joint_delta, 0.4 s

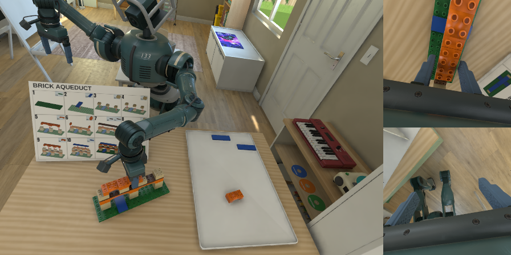R joints 149 47 -116 108 -49 98 -126, 359 -211 1075, 0 0 -100, 0 -100 0, 110. L joints 92 36 -77 51 -98 103 -19, 600 340 908, -1 0 -100, -55 -83 0, 43. Torso joints 266. Base. Camera 923 599 1526, -72 -22 -66, -42 89 17

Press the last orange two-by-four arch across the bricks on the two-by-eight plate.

R500500500501500499501500 L534537506516506541476500 B500500500
